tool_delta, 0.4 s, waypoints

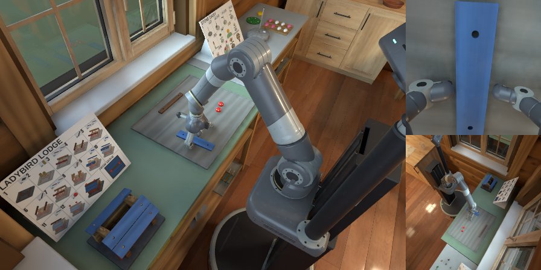R 7 1013 848, 0 100 0, 46 0 89, 48, tips 0 -37 158, 30 124 157, 0 34 160, -30 125 157. Base. Camera 1025, 3 75 66, 100 -4 0

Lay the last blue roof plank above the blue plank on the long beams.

R499500501500500500484t500511500i500500500m500489500r500500500
